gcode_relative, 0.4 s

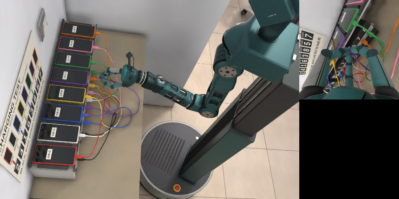R 517 113 137, 88 30 -36, -34 -13 -93, 7, tips 0 -8 149, 12 7 151, -12 7 151. Base. Camera 205 733 1228, 7 -49 -87, -89 -41 17

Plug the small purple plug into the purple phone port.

G91 G1 X15.1 Y11.0 Z-35.7 A0.5 B0.1 C2.5 S0.0
